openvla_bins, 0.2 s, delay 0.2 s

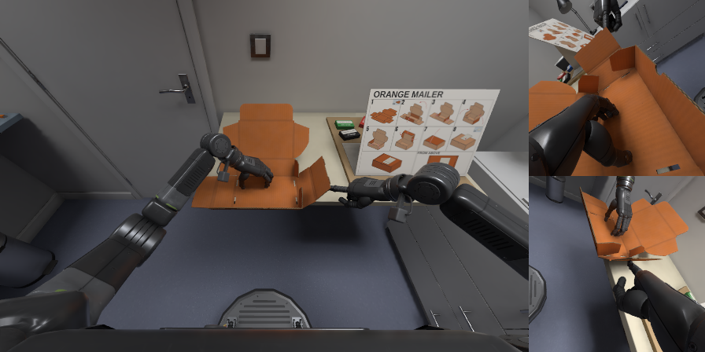R 271 100 575, 4 67 74, -70 -51 50, 0, tips 34 83 87, 27 149 90, 5 40 64, -10 38 59, -24 37 54. L -33 36 686, 1 64 77, -99 10 -8, 71, tips 14 -3 124, 20 -87 125, 4 -91 125, -12 -92 121, -28 -93 108. Base. Camera 1445, 0 -64 -77

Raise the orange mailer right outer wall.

109 121 129 131 116 117 0 128 128 128 127 128 129 128 128 128 128 128 128 128 128 128 128 128 128 128 128 128 187 128 128 128 128 128 128 128 128 128 128 128 128 128 128 128 128 128 128
